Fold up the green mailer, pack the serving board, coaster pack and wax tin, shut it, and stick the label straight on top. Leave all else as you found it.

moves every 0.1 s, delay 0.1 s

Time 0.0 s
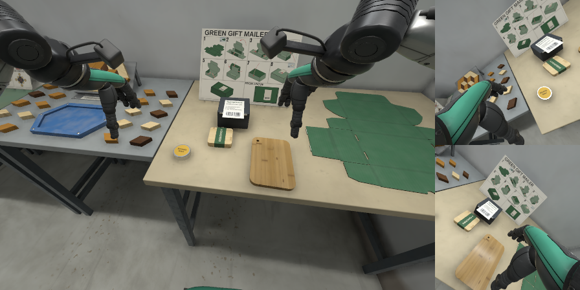C547 R542560331499600500507500600096t515488623i521606624m504606625r487607622l472604602e615535268 L447563334500600499492499400096t515512623i521394624m504394625r487393622l472396602e390564267 E504538

hold
E491496
E467484
E432469
E398452
E373441
E364437
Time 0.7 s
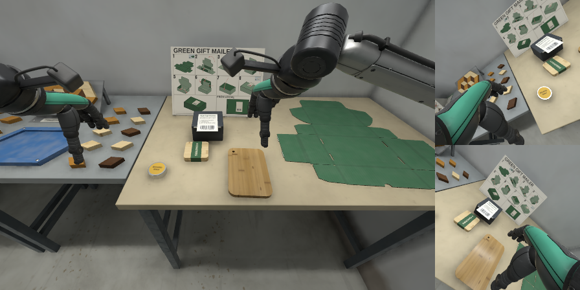C539 R514562336499600500481500598096t515488623i521606624m504606625r487607622l472604602e600537294 L422566315500600499518499402096t515512623i521394624m504394625r487393622l472396602e384567236 E489530

E372441
E397452
E433469
hold
hold
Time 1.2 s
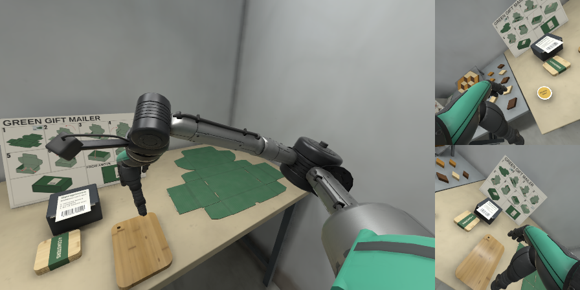C522 R456569326499600500432500574096t515488623i521606624m504606625r487607622l472604602e551544335 L388572259501600500567499426096t515512623i521394624m504394625r487393622l472396602e398573172 E457516

hold
hold
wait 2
R500499500 L500499500
R500494499e497505499 L501494499e501495500
R501485499e494508497 L501485499e502487500
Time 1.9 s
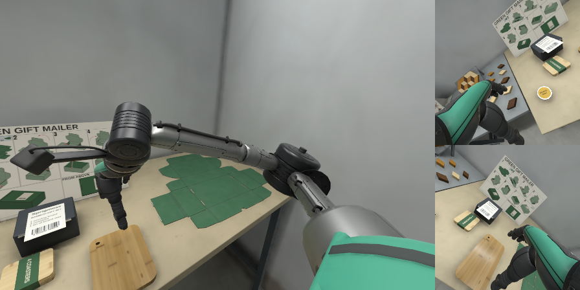C522 R453569324499600500430500572096t515488623i521606624m504606625r487607622l472604602e548545336 L388572256501600500569499428096t515512623i521394624m504394625r487393622l472396602e400573169 E455515

R501476499e492506494 L501476499501500501500e504479500
R501473499501500500500e491501493 L501472499e504476501
R501474499e491499492 L500473500500500500500e504476502
R500479500500500500500e492499491 L500478501e504478501
R499486501e494502491 L499486501e506482498
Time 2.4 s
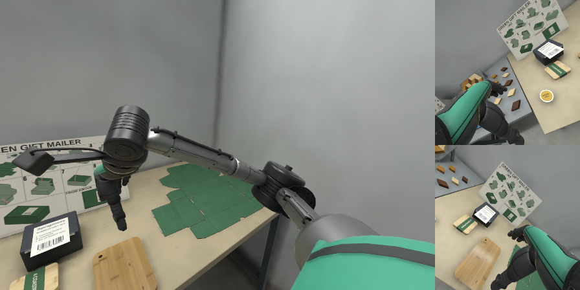C520 R450568328499600500430499571096t515488623i521606624m504606625r487607622l472604602e540557337 L384572259500600500569500428096t515512623i521394624m504394625r487393622l472396602e398573173 E455515

Re493508492 L499496501
R500501500500500499500
hold
R499499501
hold
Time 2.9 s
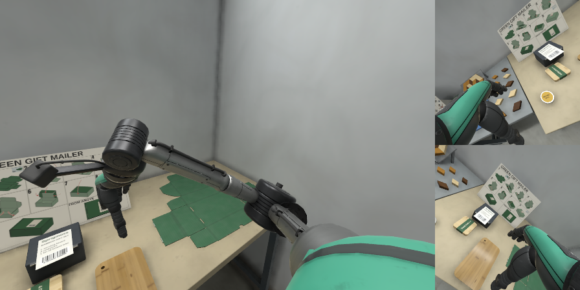C519 R448572329500600500430500571096t515488623i521606624m504606625r487607622l472604602e537565336 L383575260500600500569500428096t515512623i521394624m504394625r487393622l472396602e398576174 E455515

hold
R503508505501496502500
R506522514502489504500
R509533522503483505500
R510537525503481505500
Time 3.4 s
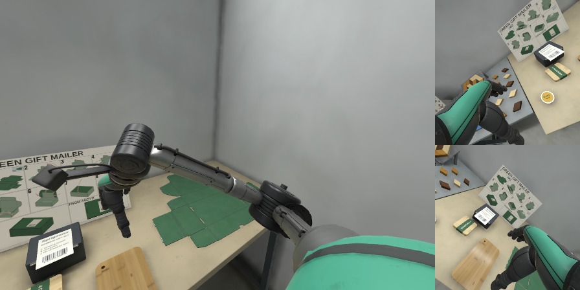C519 R449577333497600501424496564096t515488623i521606624m504606625r487607622l472604602e547568336 L383575260500600500569500428096t515512623i521394624m504394625r487393622l472396602e398576174 E455515

R509537525503481506500 L501499500
R508537524503481506500
R508536524503481506500
R508537524503481506500
R507528520503486505500
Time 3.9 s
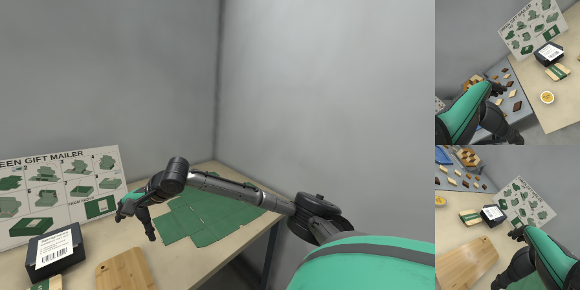C519 R453593344488599504409487539096t515488623i521606624m504606625r487607622l472604602e563569332 L383575260500600500569500428096t515512623i521394624m504394625r487393622l472396602e398576174 E455515

R504514511
hold
hold
hold
hold
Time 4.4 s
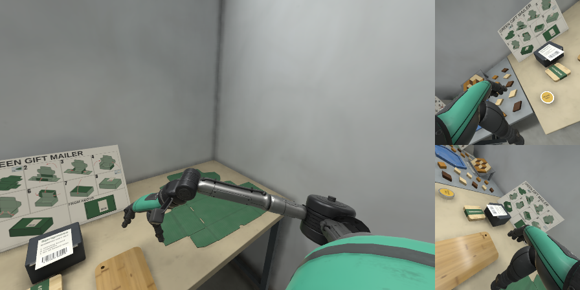C519 R454601349483598505405482527096t515488623i521606624m504606625r487607622l472604602e569569330 L383575260500600500569500428096t515512623i521394624m504394625r487393622l472396602e398576174 E455515

hold
Re497511497
Re494524493
Re491533489
R500500499e488535487
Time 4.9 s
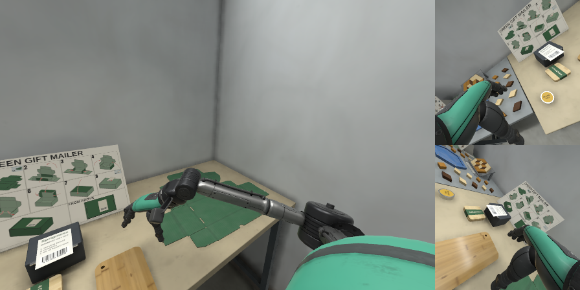C519 R454600349483598505405482527096t515488623i521606624m504606625r487607622l472604602e568573329 L383575260500600500569500428096t515512623i521394624m504394625r487393622l472396602e398576174 E455515

Re484536485
Re481537482
Re477537479
Re474536477
R499500500500499499500e470534476
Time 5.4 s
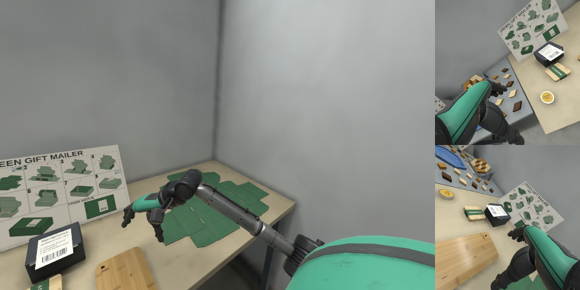C519 R454600349482598505405482527096t515488623i521606624m504606625r487607622l472604602e557595318 L383575260500600500569500428096t515512623i521394624m504394625r487393622l472396602e398576174 E455515

Re467531474
Re465527473
R500500499e464524471
R500499499e462520471
Re462516471
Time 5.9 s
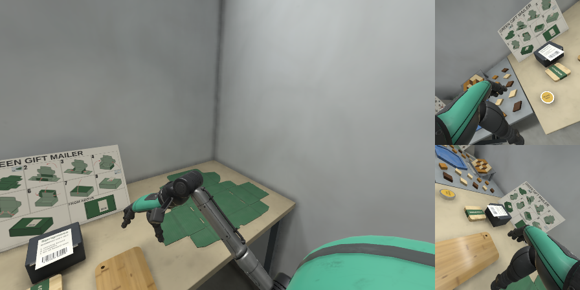C519 R454601349483598504405482526096t515488623i521606624m504606625r487607622l472604602e544606307 L383575260500600500569500428096t515512623i521394624m504394625r487393622l472396602e398576174 E455515

Re473509480
hold
hold
hold
hold
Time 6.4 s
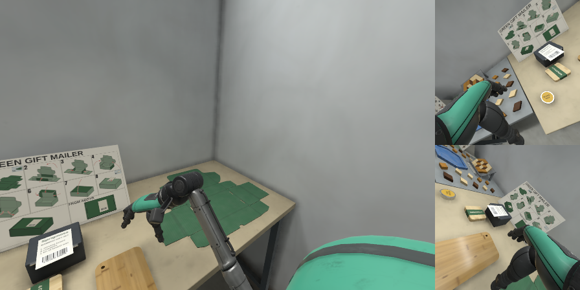C519 R454601349483598505405483526096t515488623i521606624m504606625r487607622l472604602e533611299 L383575260500600500569500428096t515512623i521394624m504394625r487393622l472396602e398576174 E455515

B502495499
B505487497
B508477496
L502499505499500500500 B511469494
B514460492
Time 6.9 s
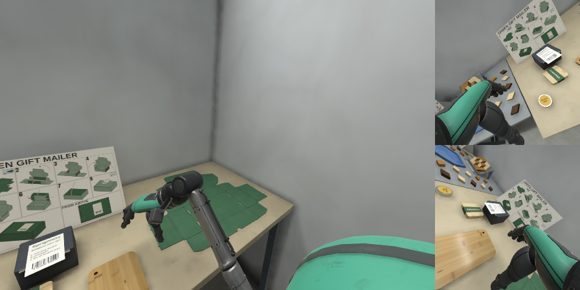C519 R454600349484598505405483526096t515488623i521606624m504606625r487607622l472604602e533611299 L383575260501600500569500428096t515512623i521394624m504394625r487393622l472396602e398576173 E455515

B517452490
L501500501 B519445490
R501501501 B521440489
B523435488
B524432486
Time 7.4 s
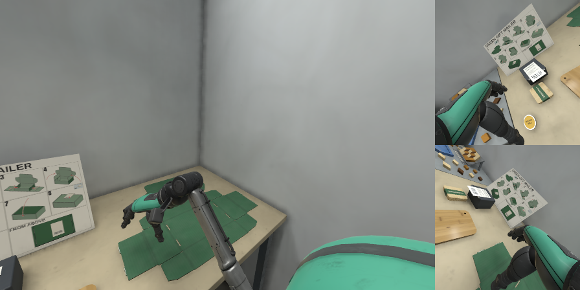C519 R454601349483598505405483526096t515488623i521606624m504606625r487607622l472604602e533611300 L383575260501600500569499428096t515512623i521394624m504394625r487393622l472396602e398576174 E455515

B525429486
B525428486
B525428486
B524430486
B523433487
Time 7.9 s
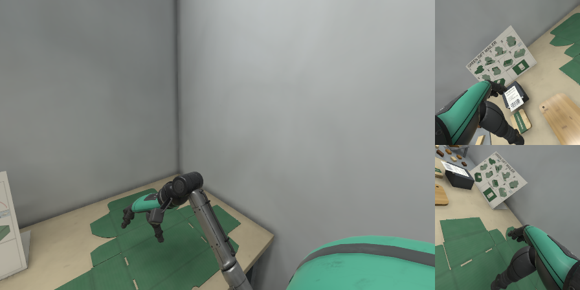C519 R454601349483598505405483526096t515488623i521606624m504606625r487607622l472604602e533611299 L383575260501600500569499428096t515512623i521394624m504394625r487393622l472396602e398576173 E455515

B522437488
B520443489
B518449490
B515457492
B513465493
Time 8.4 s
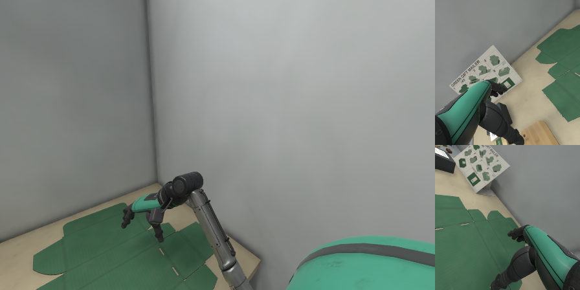C519 R454601349483598504405483526096t515488623i521606624m504606625r487607622l472604602e533610299 L383575260500600499569499428096t515512623i521394624m504394625r487393622l472396602e398576173 E455515

B510473495
B506482496
hold
hold
hold
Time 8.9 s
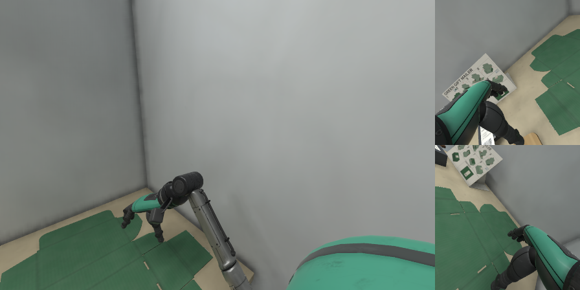C519 R454601348483598504405483526096t515488623i521606624m504606625r487607622l472604602e533610298 L383575260500600499569499428096t515512623i521394624m504394625r487393622l472396602e397576173 E455515

hold
hold
hold
hold
hold
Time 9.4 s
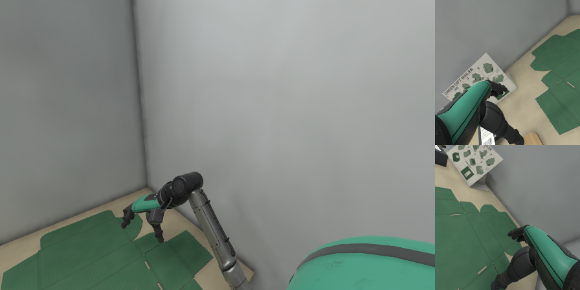C519 R454601349483598505405483526096t515488623i521606624m504606625r487607622l472604602e533611299 L383575260501600500569499428096t515512623i521394624m504394625r487393622l472396602e398576173 E455515

hold
hold
hold
E507504
E530520
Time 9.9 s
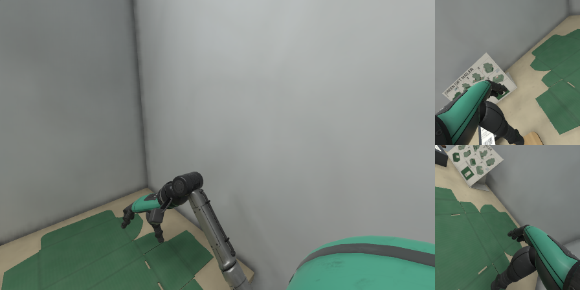C519 R455601349483598505405483527096t515488623i521606624m504606625r487607622l472604602e533611299 L383575260501600500569499428096t515512623i521394624m504394625r487393622l472396602e398576174 E455515

E563542
E595564
E613576
E610575
E586558
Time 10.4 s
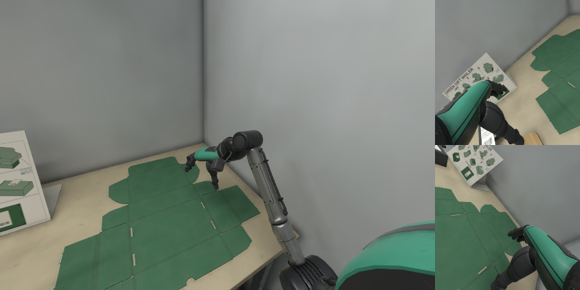C537 R509594359487598511425483563096t515488623i521606624m504606625r487607622l472604602e560604281 L407568307500600499533499406096t515512623i521394624m504394625r487393622l472396602e385569222 E480531

hold
hold
hold
hold
hold
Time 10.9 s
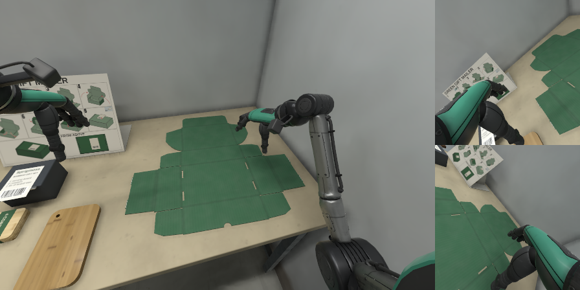C544 R532591356489598513437483576096t515488623i521606624m504606625r487607622l472604602e568601271 L423565324500600499516499401096t515512623i521394624m504394625r487393622l472396602e386567244 E490538

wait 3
Li498500500m500512501r500507501l500501500
Li496500500m500543488r500533498l502518507
Li495500500m501558464r502561474l505549500
Lm502543455r502554453l507562474
Li498500500m502519466r504529453l505542454
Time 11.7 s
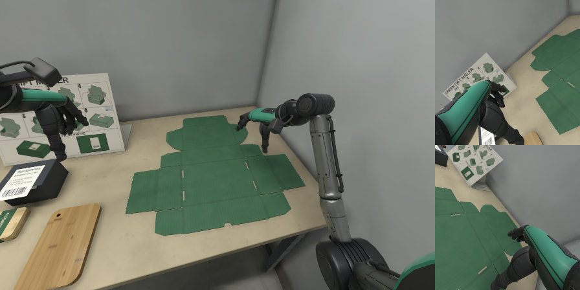C544 R532591356489598513437483576096t515488623i521606624m504606625r487607622l472604602e568601271 L423565324500600499516499401076t515512623i517395624m505447601r487446607l474433608e386567244 E490538

Lm501504486r502506473
Lm500502493r500501491l501500481
Lm500500496r500500495l501499493
Rm500499500 Lm500500497
Ri498500500m500488501r500494501l500499501
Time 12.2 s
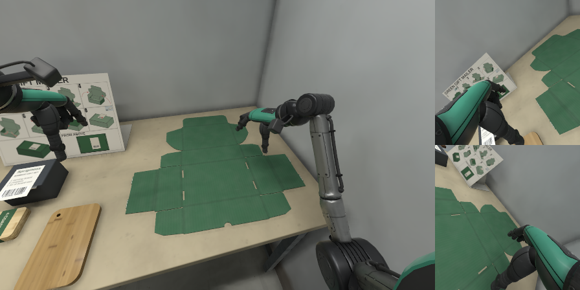C544 R532591356489598513437483576096t515488623i521606624m504606625r487607622l472604602e568601271 L423565324500600499516499401072t515512623i515394624m506457575r490460568l479461560e386567244 E490538

Ri496500500m500457488r500467498l502482507
Ri495500500m501442464r502439474l505451500
Rm502457455r502446453l507438474
Ri498500500m502482466r504471452l505458454
Rm501496486r502495473l504485462
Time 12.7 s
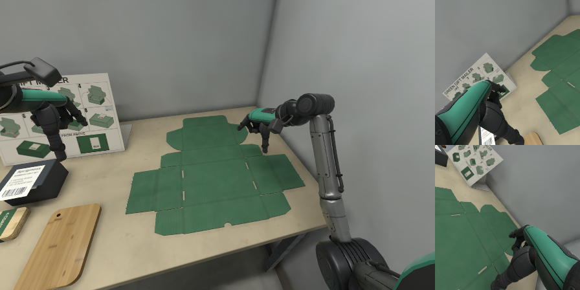C544 R532591356489598513437483576072t515488623i516604624m506545582r490541578l478539580e568601271 L423565324500600499516499401072t515512623i515394624m506456575r490460567l479460560e386567244 E490538

Rm500498493r500499492l500501482
Rm500499496r500500498l500501494
R501501502500499500500t500505501i500495501m500500497r500500496l500501496 L504504503501503500500t500495501i500504501
R504504506500497499500t500510502i500490502 L511512511502510500500t500490502i500510502
R507507510501495499500t500512501i500488501 L518520518502516500500t500489501i500511501
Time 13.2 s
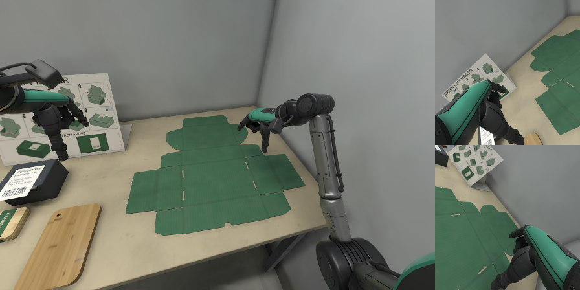C544 R532592357489599513436483575064t515493624i515600625m506543575r490540567l478539560e569601271 L424567326500600501511501401064t515507624i515400625m506456575r490460567l479460560e386568245 E490538

R508508511501494499500t500511499i500487495 L521524521502519501500t500489500i500513496
R508508511501494499500t500510494i500489491 L521524521503519501500t500490494i500511491
R508508511501494499500t500511487i500489484 L521524520504519500500t500489488i500512484
R508508511501494498500t500510485i499496492 L521524520504519500500t500490484i499504492
R508507511501494498500t500505491i500497494 L521523520503519500500t500495491i500503493
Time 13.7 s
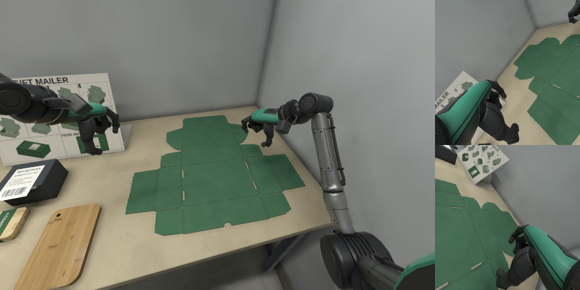C544 R536596362490599514429483568036t516511616i516580613m506544575r490540566l478539559e571599273 L434578335500600504481504402037t516490616i516419613m506456575r490460567l479460560e390572246 E490538

R507507511501494499500t499502498i500498498 L521523521503518500500t499498498i500502498r500500499
R508508511501494499500t500503501i501495497m500500498r500500498l501500499 L521523521503518500500t500497501i501506497m500500498r500499498l500500499
R508508511501494499500t500501499i500500501m500500499r499500500l501500500 L521524520504519500500t500499500i500501500m500500499r500500499l500501500
R508508511501494498500t500503499i500498501m500500499r500500499l500500499 L521524520504519500500t500497499i500502500m500500499r500500499l500500499
R507508510500494499500t500499498i500502500m500500501r500500501l500500501 L521524520503519500500t500495498i500503499m500500497r500500497l500500497
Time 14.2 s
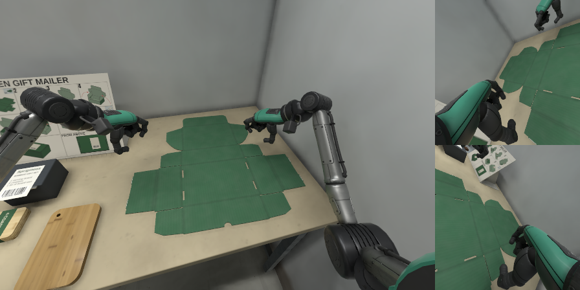C544 R540600369491599514421485559030t515516610i516578610m506544573r490540565l479539559e574596278 L445591347502600509448509415030t515485611i516423609m506456573r490460565l479461559e397578253 E490538

R507507511501494499500 L520523521503518500500i500504499l501500497
R508507511501494499500i500502499 L520523521503518500500t500502498i499497500m500500502r500500502l500500502
R508508511501494498500 L521524520503519500500i499495500r500500502l500500502
R507512513501495498500 L516526520503517500500r500500502l500500502
R507521517501497499500 L506531521503511500500r500500501l500500501
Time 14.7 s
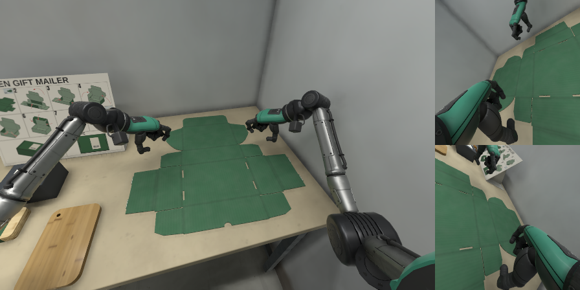C544 R544605374492599514415486550032t515515608i516579609m506544574r490540566l479539560e575592282 L455603357506599512424513436031t515485608i516421609m506456574r490460565l479461559e406580261 E490538

R507531520500498500500 L496536522502506500500
R507537523 L490539521t500501500
R505532520 L489532517
R503518511 L493518509
hold
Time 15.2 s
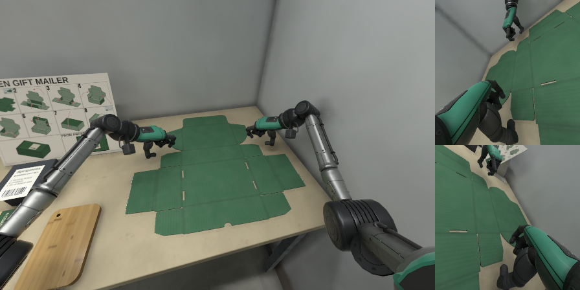C544 R547619383492599513414486549032t515515608i516579609m506544574r490540566l479539560e574589286 L453619366507599513421514440032t515486608i516421609m506456574r490460566l479461560e412581265 E490538

hold
hold
hold
hold
B502501500
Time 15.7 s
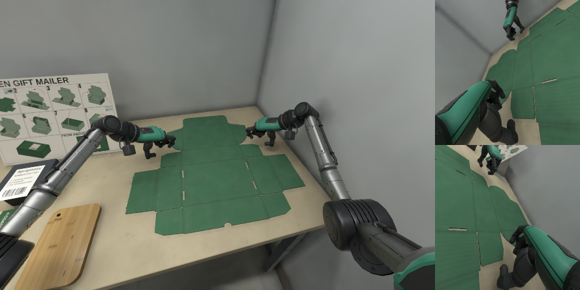C544 R547619384492599514414486549032t515515608i516579609m506544574r490540566l479539560e573589286 L452619366507599514421514440032t515486608i516421609m506456574r490460566l479461560e413581266 E490538

B508505502
B514510503
B516511504
B511508503
hold
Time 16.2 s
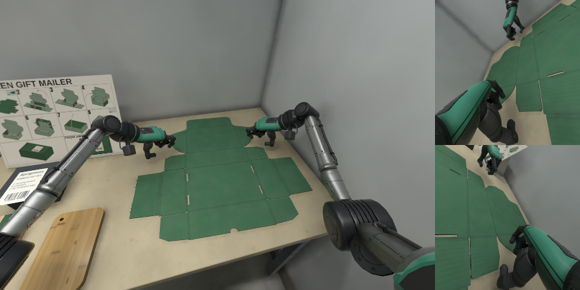C544 R547619383492599514414487549032t515515608i516579609m506544574r490540566l479539560e575589285 L453620366507599514421514440032t515486608i516421609m506456574r490460566l479461560e414581265 E490538

hold
hold
hold
hold
hold
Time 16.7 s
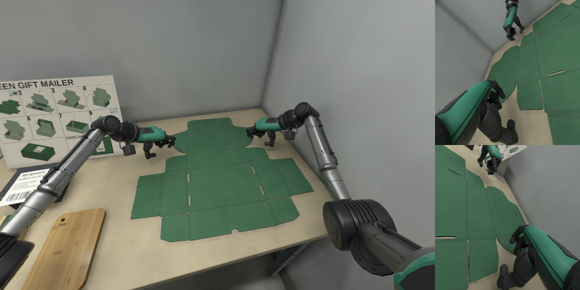C544 R547619384492599514414486549032t515515608i516579609m506544574r490540566l479539560e573589287 L452619366507599514421514440032t515486608i516421609m506456574r490460566l479461560e412581266 E490538

hold
hold
hold
hold
R485496488498497498500
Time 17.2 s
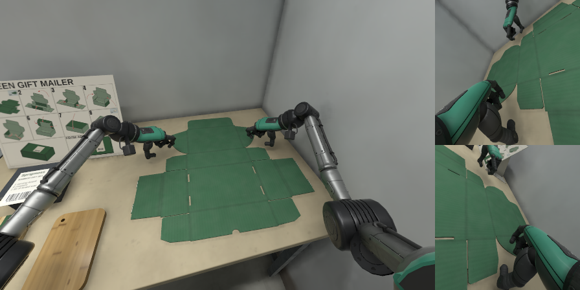C544 R547619384492599514414486549032t515515608i516579609m506544574r490540566l479539560e573589286 L452619366507599514421514440032t515486608i516421609m506456574r490460566l479461560e412581266 E490538

R471493475497495496500
R462493468494494496500
R461495469492496497500
R459498472489497499500
R459502476488499500500 L501500500
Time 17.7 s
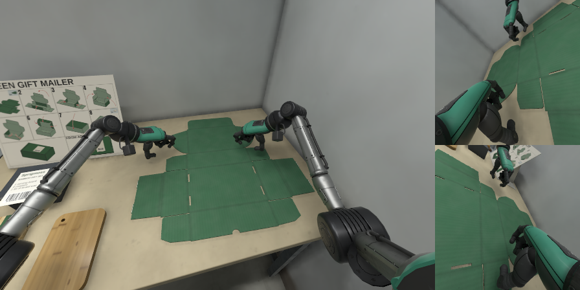C544 R532617371496600505410494543032t515515608i516579609m506544574r490540566l479539560e571593283 L452619366507599514421514440032t515486608i516421609m506456574r490460566l479461560e413581266 E490538

R465507482489500501500 L505504497
R472513486491500501500 L511508492
R485520491 L517513487
R495524496 L521515485500501500500
R500523499 L516517489
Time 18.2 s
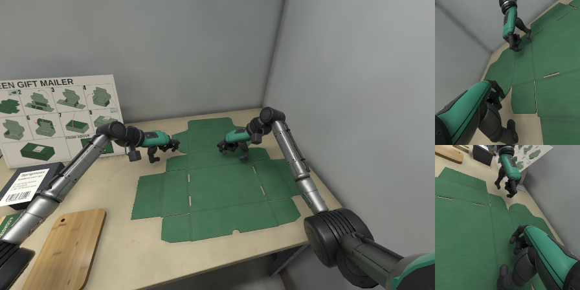C544 R518624363496599491410500543032t515515608i516579609m506544574r490540566l479539560e564595282 L458623362507599514421514440032t515486608i516421609m506456574r490460566l479461560e413584263 E490538

R500518500 L508515495
R500511500
L499504500
hold
hold
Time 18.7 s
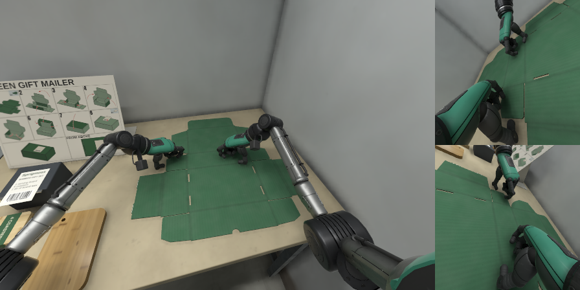C544 R518627364495600492410499543032t515515607i516579608m506544574r490540566l479539560e564595282 L460627361507599514421514441032t515486608i516421609m506456574r490460566l479461560e414586262 E490538

hold
R500509500499500500500
hold
Rt500499502 L500501503
hold
Ri499501501 L500501503
L499501502
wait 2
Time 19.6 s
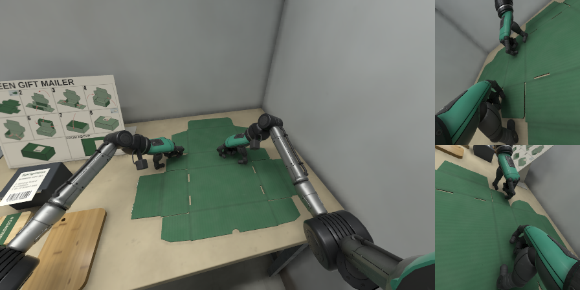C544 R518627364496600491410500543032t516515608i516579608m506544574r490540566l479539560e564595282 L460627361507599514421514441032t515486608i516421609m506456574r490460566l479461560e414586263 E490538

Ri499501502 L502503502
L504504502
Rt500499503 L508504503
L510504503t501500501
L509504503
Ri499502501 L507502502t502499501
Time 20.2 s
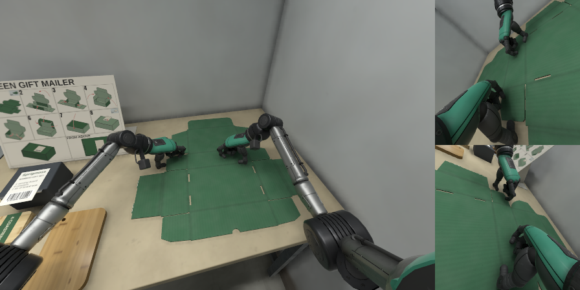C544 R518627364496600492410500543032t515514608i516578609m506544574r490540566l479539560e564595282 L462628362506599514421513440033t514487608i516421609m506456574r490460566l479461560e415586264 E490538

L507495502
Ri499503501 L508486502t503497500
L513475503
Rt500500502 L519469504t504495498
Ri499503501 L528472507498498498500
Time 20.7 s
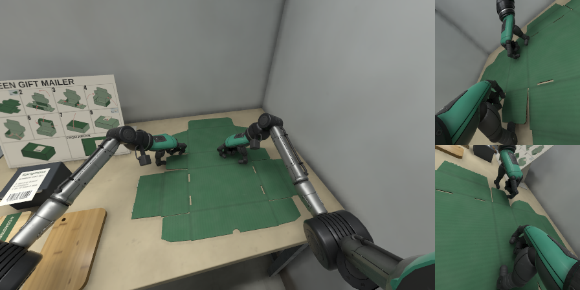C544 R519627364496600491410500543032t515514608i516578609m506544574r490540566l479539560e564595282 L464621362506599514421513441035t513489610i516421609m506456574r490460566l479461560e415584265 E490538

Rt501501502 L535480510496494497500t505494497
Ri499503501 L531491512494489497500t502498499
L524497513494484497500t499501500
L519502513493481496500t498502501
L518503514494481496500
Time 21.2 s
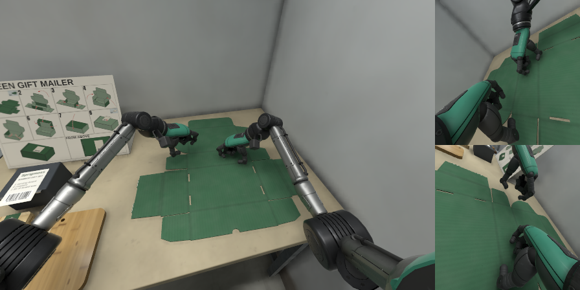C544 R518627364496600491410500543032t516515608i515580609m506544574r490540566l479539560e564595282 L476614366509599508430511430030t517484608i516421609m506456574r490460566l479461560e421582271 E490538

L517504513494481496500
L517505513494481496500
Ri499502500 L517508512494481496500
L518513511495483496500
L521522509496487497500
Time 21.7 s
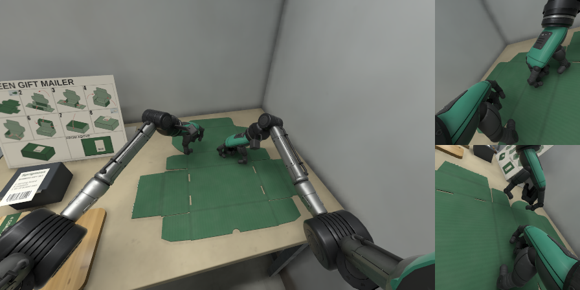C544 R518627364496600491410500543032t516515608i515580609m506544574r490540566l479539560e564595282 L486616372515599499460506409031t516485608i516421609m506456574r490460566l479461560e433582275 E490538

R500509499t500500502 L522528507498493498500
Ri499501501 L515521504
R500508499 L504506502
R500502499 L490482499501502500500
R500496499 L480463495501504501500
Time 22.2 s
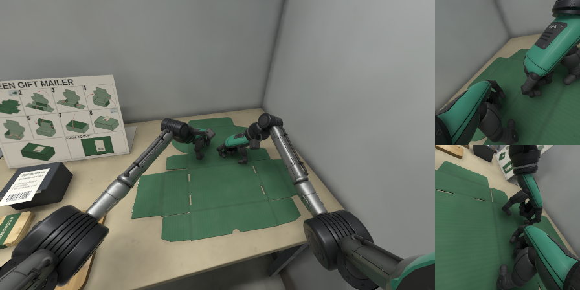C544 R518627364496600491410500543032t516515608i515580609m506544574r490540566l479539560e564595282 L493624373518598498468504405031t516485608i516421609m506456574r490460566l479461560e438583276 E490538

R501489500 L475453493501507501500
R504484502501501500500t501499500i500499500 L479455490501509501500
R515484508504505500500t500500498i500498499 L495474486500513502500
R525488515508509499500 L512494483499517503500
R533490519510512498500 L523507481499520504500
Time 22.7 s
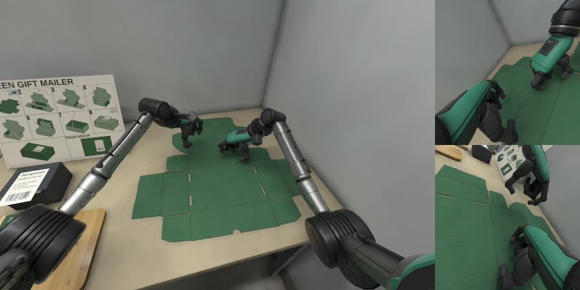C544 R521622365496600493411500545032t516514609i515580609m506544574r490540566l479539560e566595282 L485606369516599498457505410031t516485608i516421609m506456574r490460566l479461560e430580275 E490538

R534491519510512498500 L524509482499520504500
R536491518509510499500 L521511483499518503500
R538492517508508500500 L516513486499515502500
R545494516508505501500 L510520491499509502500e503502499
R548499514507502502500 L504526496e501504497
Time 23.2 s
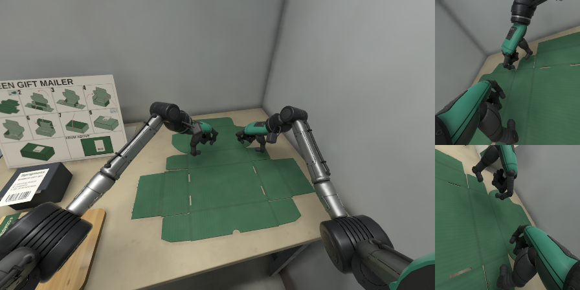C544 R540617375498599510421492561032t516515608i516579609m506544574r490540566l479539560e574595279 L495612360508599493429501429031t516485608i516421609m506456574r490460566l479461560e433581276 E490538

R539513510505500502500 L500535500
R522525505 L500539500
R507528501501500500500 L500536499
R501520500 L500525499
R499510500 L500513499
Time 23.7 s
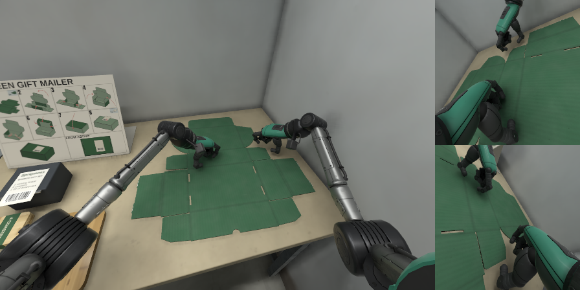C544 R553625379496599516422486561032t516515608i516579609m506544574r490540566l479539560e577595277 L496628360507599492429500430031t516485607i516421608m506456574r490460566l479461560e435584274 E490538

L499512499i500500501
hold
Lt500502501
Lt500502502
R500501501
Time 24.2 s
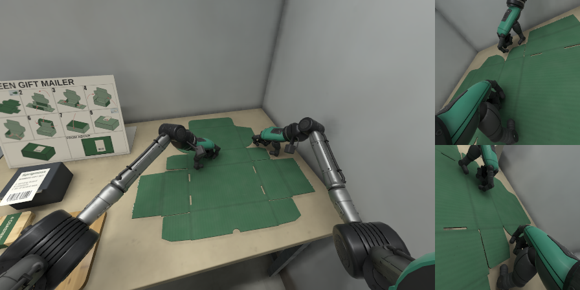C544 R553626379496598517422486561032t516515608i516579609m506544574r490540566l479539560e577595277 L496628360507599493429500430031t516485607i516421608m506456574r490460566l479461560e435584275 E490538

hold
hold
Li499499502
R500502503
Lt499502503
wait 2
R498503502
R496505502 Li499498502
